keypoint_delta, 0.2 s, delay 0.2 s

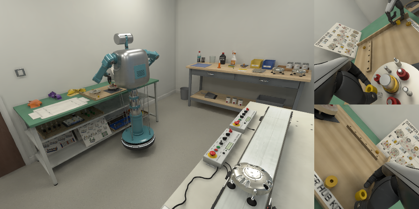R -336 699 2439, 0 100 0, -85 0 52, 22, tips 15 21 125, 15 72 125, 6 43 74. L -694 623 2237, 0 100 0, -19 0 -98, 8, tips 15 -30 125, 15 -63 125, 7 -44 67. Base. Camera 739, -2 41 91, 100 4 0

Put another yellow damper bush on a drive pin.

R500507500496500502503500497t500501499i500499500m500499500 L500510499502499509499499492t500495499i501505499m500500500
